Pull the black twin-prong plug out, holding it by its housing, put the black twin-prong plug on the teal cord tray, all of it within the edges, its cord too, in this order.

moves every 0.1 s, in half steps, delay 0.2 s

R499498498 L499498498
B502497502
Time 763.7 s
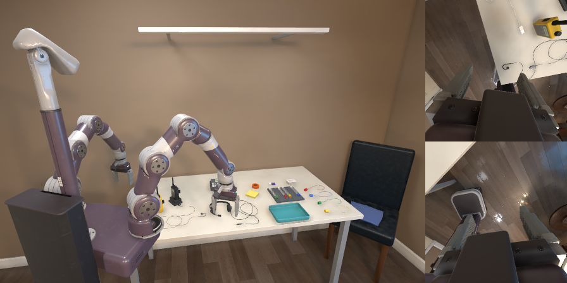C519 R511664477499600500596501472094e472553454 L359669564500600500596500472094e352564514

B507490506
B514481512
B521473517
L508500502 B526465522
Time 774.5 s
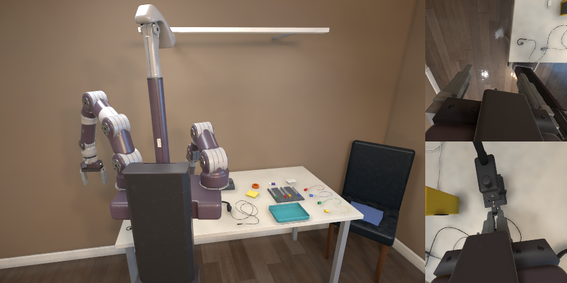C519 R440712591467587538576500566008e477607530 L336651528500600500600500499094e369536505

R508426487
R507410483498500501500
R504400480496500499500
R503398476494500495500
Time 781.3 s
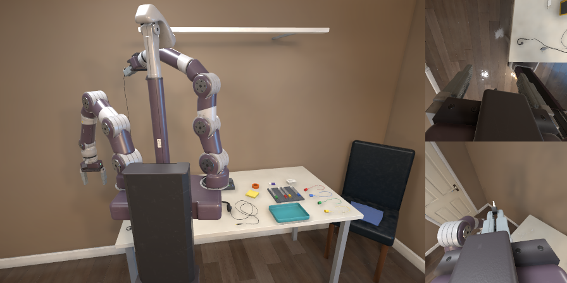C519 R395509537420541545549501587008e494518482 L337651528500600500600500499094e369536505

R507434496513502521500
R507432496513500521500
R507424502513500521500
R509416508513502521500
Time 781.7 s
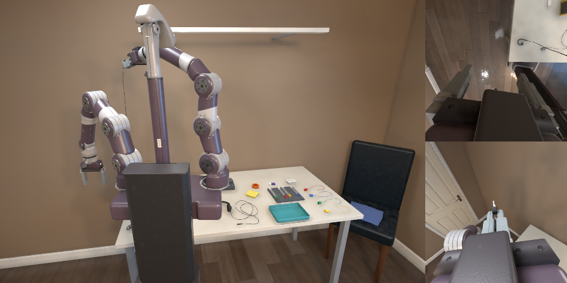C519 R395497537417527548550500587008e495518481 L337650527500600500600500499094e369536505

R516414512511504522500
R526416517511506522500
R540438521512510517500
R552462525508514512500
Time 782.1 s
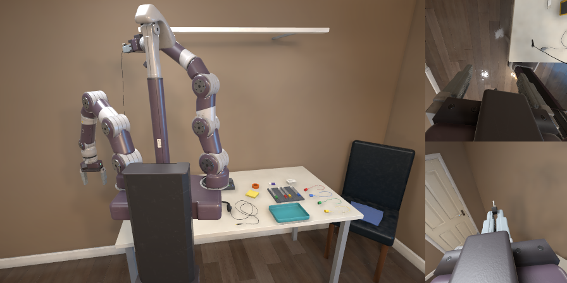C519 R397482538415512551551500586008e493518482 L336651527500600500600500499094e369536505

R569480531504516507500
R582494533503520503500
R591500536501524502500
R598500538500526500500
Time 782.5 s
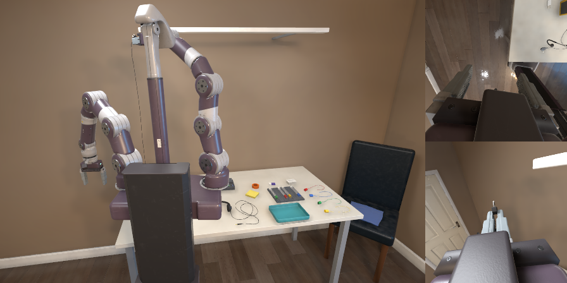C519 R409472545420500560560500580008e496518481 L337651528500600500600500499094e369536505

R599500540499528498500
R599500540499530498500
R597500542500530500500
R598500544498530501500
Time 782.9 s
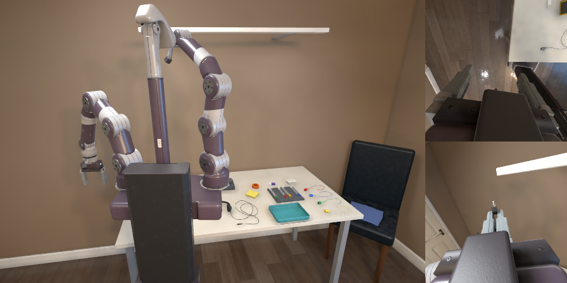C519 R430472553432499573573500568008e504518474 L337650527500600500600500499094e369536505

R599500546497532499500
R597500549499534498500
R595500548500532500500
R594500544500532500500
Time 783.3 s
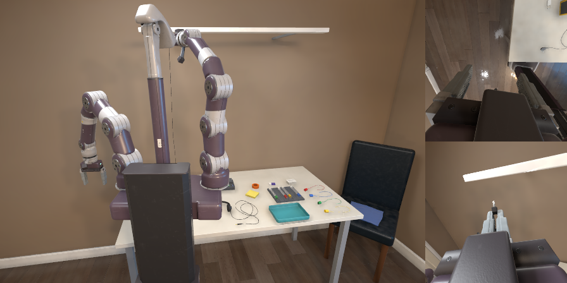C519 R447472562447500585585500553008e505519469 L337650527500600500600500499094e369536505

R594500539500532500500
R593502535498530501500
R594502531498528501500
R594500527500528500500
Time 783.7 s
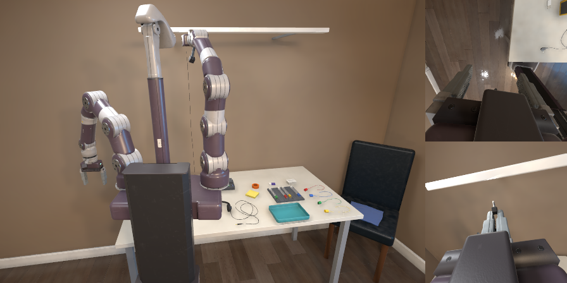C519 R469472572470499595595500530008e503519469 L337651528500600500600500499094e369536505

R597500522500530500500
R600500517500530500500
R602500512500532500500
R607500506500532500500
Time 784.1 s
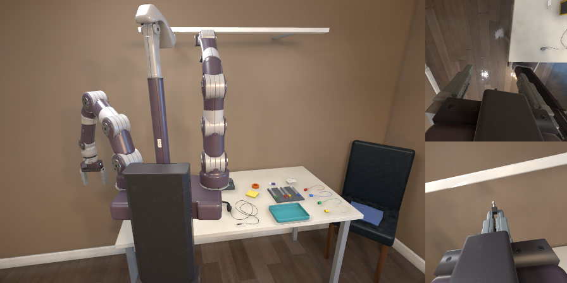C519 R489472578489500599599500511008e501518469 L337651528500600500600500499094e369536505

R608500502500532500500
R607500500500532500500
R611500498500532500500
R610502495500530500500
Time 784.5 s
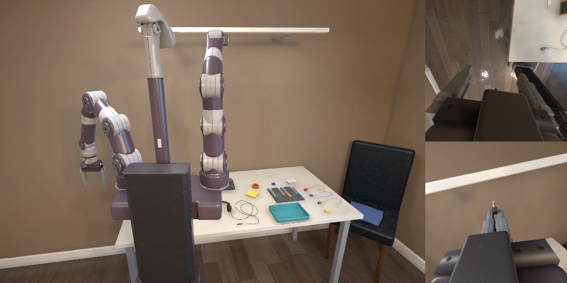C519 R508472579508500600600500492008e499518470 L337651528500600500600500499094e369536505

R609502493500530500500
R608500491500530500500
R608500489501530502500
R609502486501530502500
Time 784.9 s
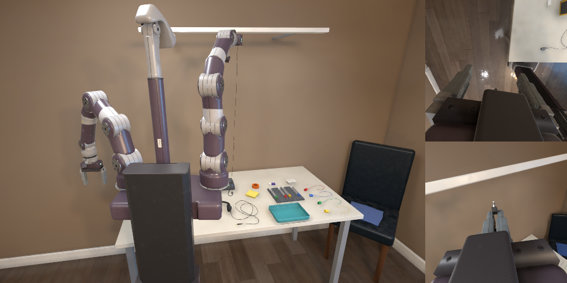C519 R533472578532499595595499468008e498518474 L337650528500600500600500499094e369536505

R609500486500528500500
R609502486500526500500
R608502484500526500500
R608500484502526499500
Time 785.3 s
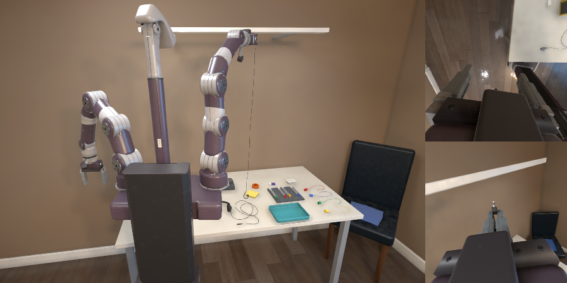C519 R553472576548499588588500452008e500518480 L337650528500600500600500499094e369536505

R606500483503524497500
R602502484503522497500
R598502484503520497500
R592502485505518496500
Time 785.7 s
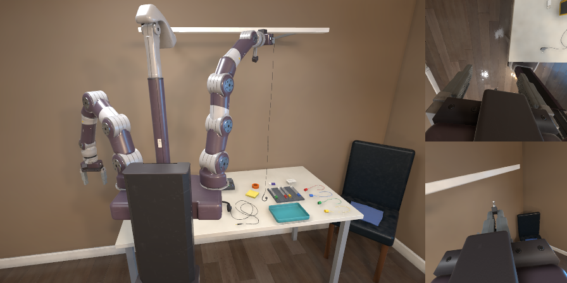C519 R578472573564498577577500436008e507518488 L337650528500600500600500499094e369536505

R584502488506516494500
R578502488508516493500
R570502488508514491500
R564504490506510492500
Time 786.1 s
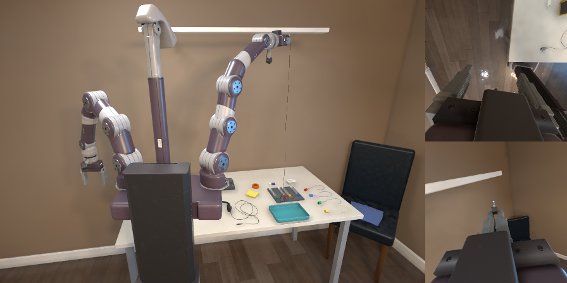C519 R597473570572493569569500427008e516521494 L337650528500600500600500499094e369536505

R560510489505510494500
R555518489505510496500
R551524490503508497500
R546526492500506500500
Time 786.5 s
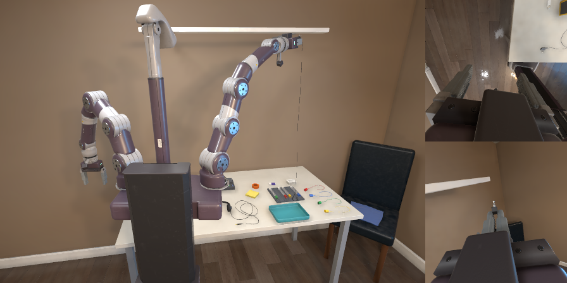C519 R611475568577487562563500422008e523523498 L337650528500600500600500499094e369536505

R539526492499506503500
R531524492499506503500
R517514495
hold
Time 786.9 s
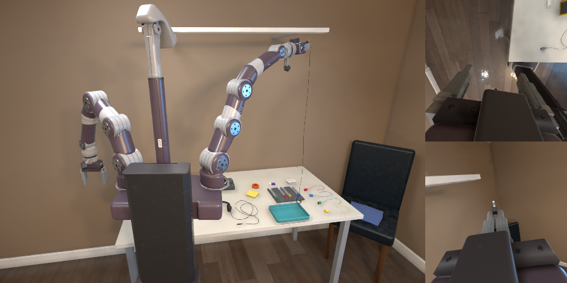C519 R620480567580487559559500419008e527525499 L337650528500600500600500499094e369536505

hold
R499498496
hold
hold
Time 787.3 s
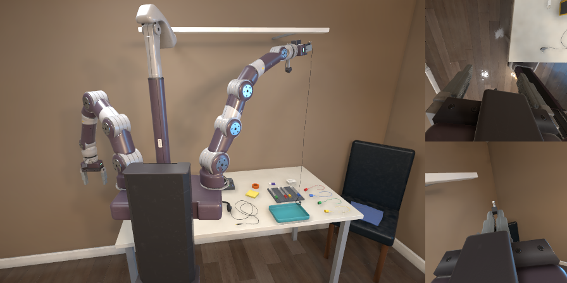C519 R622482567581488558558500419008e528525499 L337650528500600500600500499094e369536505

hold
hold
hold
hold
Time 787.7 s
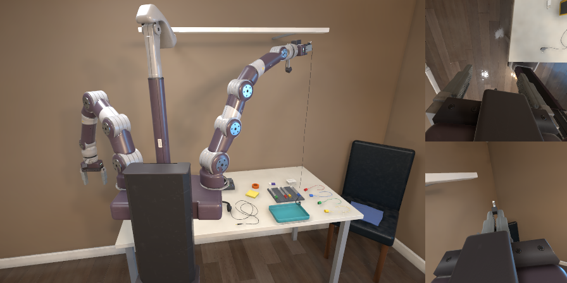C519 R622482567581488558558500419008e528525499 L337650528499600500600501499094e369536505

hold
hold
hold
hold
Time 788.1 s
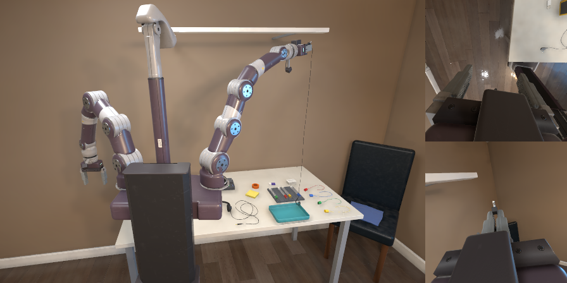C519 R622482567581488558558500419008e528525499 L337650528500600500600500499094e369536505

hold
hold
hold
hold
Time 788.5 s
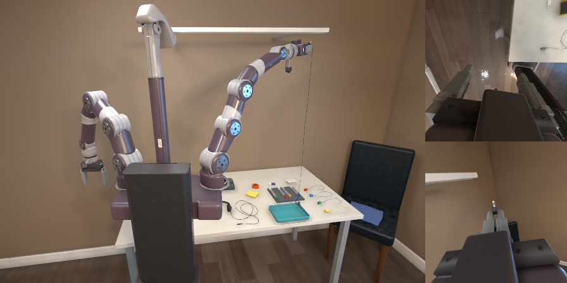C519 R622482567581488558558500419008e528525499 L337650528499600500600501499094e369536505

hold
hold
hold
hold
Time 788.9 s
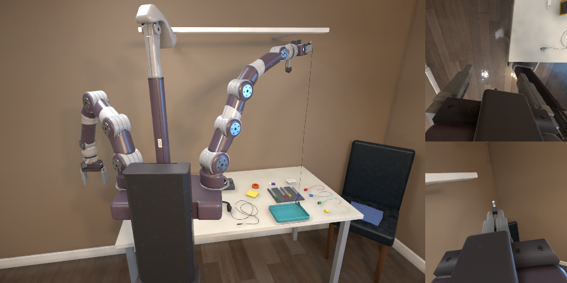C519 R622482567581488558558500419008e528525499 L337650528500600500600500499094e369536505

hold
hold
hold
hold
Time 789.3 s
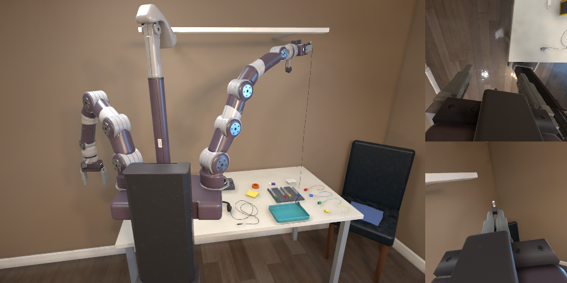C519 R622482567581488558558500419008e528525499 L337650528500600500600500499094e369536505

hold
hold
hold
hold
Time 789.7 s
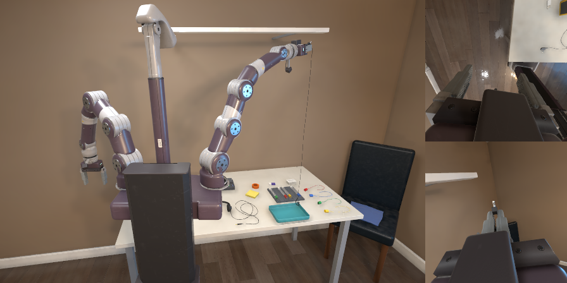C519 R622482567581488558558500419008e528525499 L337650528500600500600500499094e369536505

hold
hold
R497536497491498511500
R487568493484498524500
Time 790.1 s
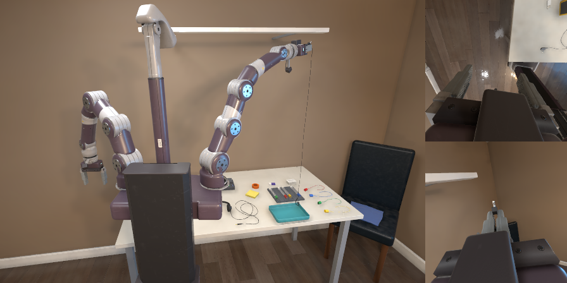C519 R622482567581488558558500419008e528525499 L337650528500600500600501499094e369536505

R454550481483496524500
R419518471482494523500
R402504464484494522500
R398502463487494519500
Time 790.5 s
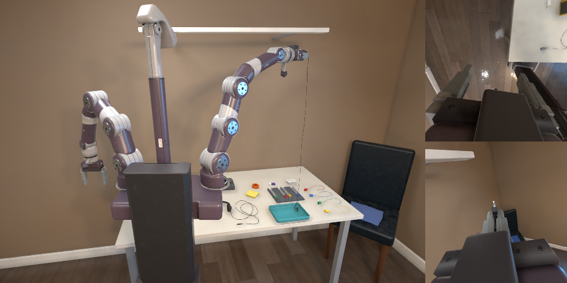C519 R616492565580505560560500420008e522522495 L337650528499600500600501499094e369536505

R403504466488492516500
R406506467488490514500
R406506467489490512500
R406506467492490509500
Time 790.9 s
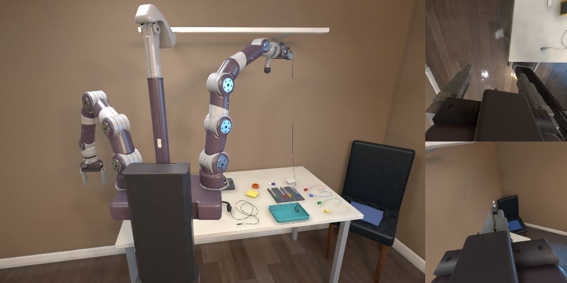C519 R596493558576518562563500423008e507518485 L337650527500600500600500499094e369536505

R405508465494488508500
R406510463494488508500
R424522459492492509500
R447536460490496509500
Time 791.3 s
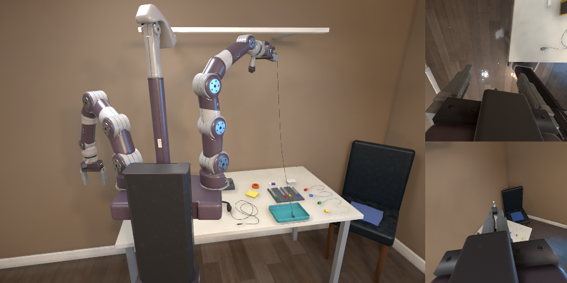C519 R573495550569527567570500428008e494518473 L337650528499600500600501499094e369536505

R478556478489498512500
R503572501489498512500
R518566530490496509500
R526552550492496507500
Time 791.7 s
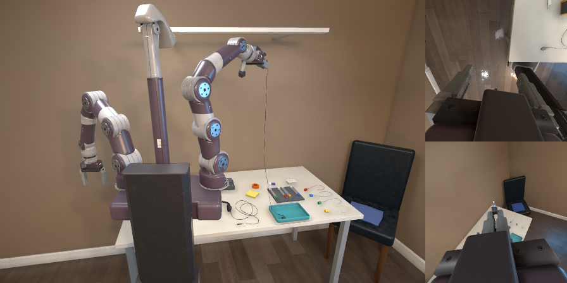C519 R563505543565536567572500430008e485520464 L336650527500600500600500499094e369536505

R554534552494500506500
R583518543497508505500
R598512536497512503500
R601512533498512501500
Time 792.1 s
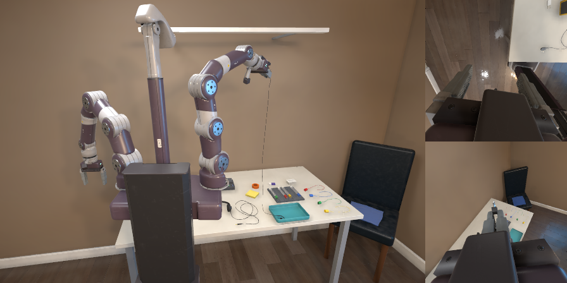C519 R572515553562544565572500431008e490518469 L337651527500600500600500499094e369536505

R600512531500510500500
R600512531500510500500
R598512530500510500500
R598516530500508500500
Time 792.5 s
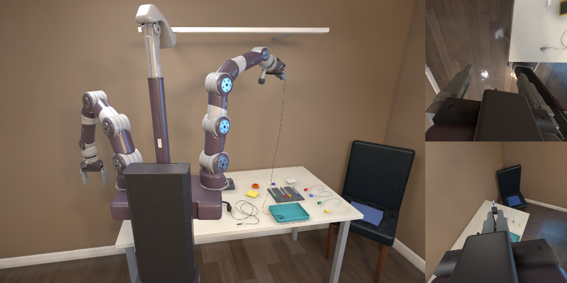C519 R590518560565547560567500426008e505518484 L337650528500600500600500499094e369536505

R597522528501508497500
R590532526501508497500
R565548526
R536560528503500497500
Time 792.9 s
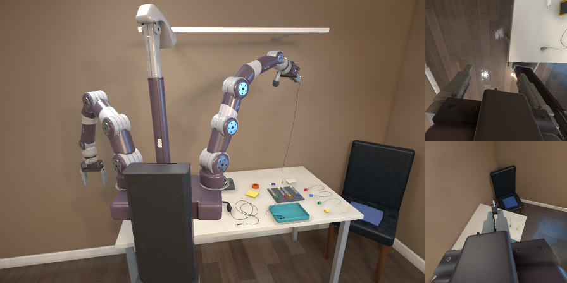C519 R614523568569548555562500422008e523523497 L337650528500600500600500499094e369536505

R519560540505496494500
R515556554505494494500
R530548568506494492500
R548540577509494489500
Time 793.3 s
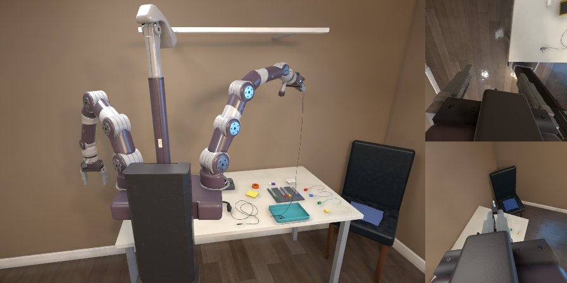C519 R622536576569546556563500422008e530527502 L337650528500600500600500499094e369536505

R562536575514496485500
R567534567517498482500
R569538552515500483500
R569544531512502486500
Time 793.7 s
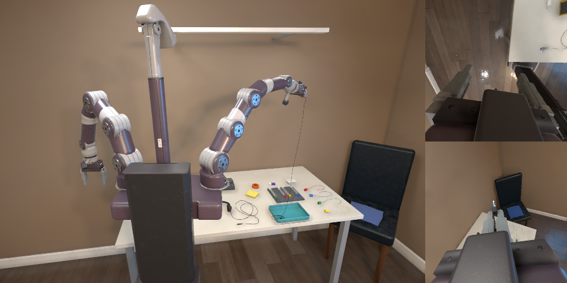C519 R631545590570538560565500424008e539536512 L337650528500600500600500499094e369536505

R551542488505506494500
R527538445495510506500
R499528416488510514500
R482522403483510520500
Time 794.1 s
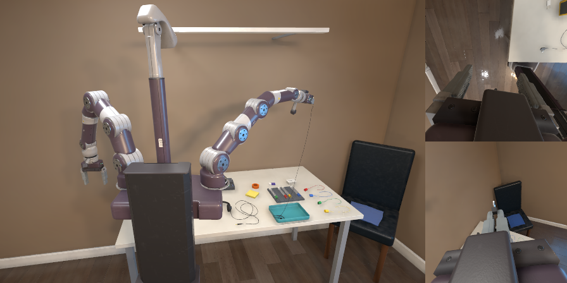C519 R646556595574529560563500422008e549549518 L337650528499600500600501499094e369536505

R471518402483510524500
R467518408483510526500
R461518412483510524500
R460520412483510524500
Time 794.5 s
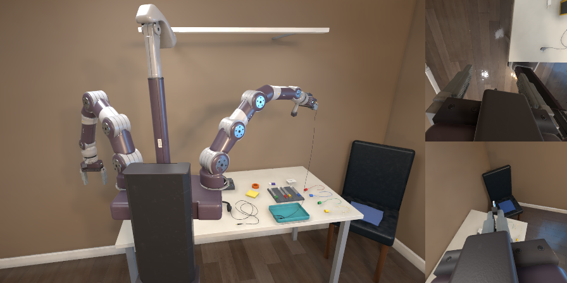C519 R642562575573546551557501418008e544538509 L337650527499600500600501499094e369536505

R454520414483510526500
R446520416485508526500
R437520421484506524500
R431522429486506523500
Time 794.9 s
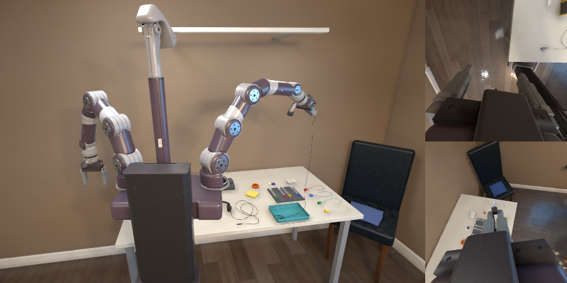C519 R634566559567562541552500414008e536530500 L337650528499600500600501499094e369536505

R425526442486504523500
R418530455488500521500
R414532475489496518500
R410534495491490518500
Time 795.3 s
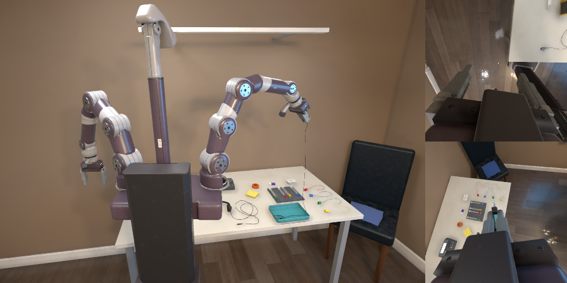C519 R619572544557575532548500413008e526524493 L337650527499600500600501499094e369536505

R413534523490484516500
R420534546492480513500
R435532567493478511500
R446530580494476508500
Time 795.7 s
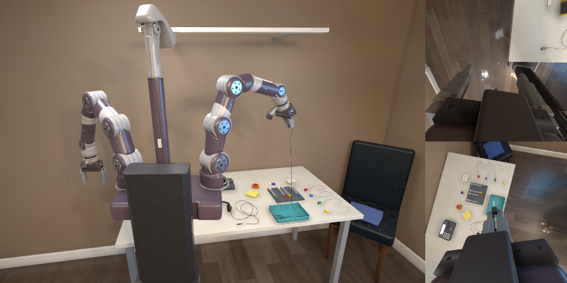C519 R598580544545584530556499417008e517521489 L337650527499600500600501499094e369536505

R457528589498476507500
R467526594499478504500
R472528597499478503500
R478530597499480503500
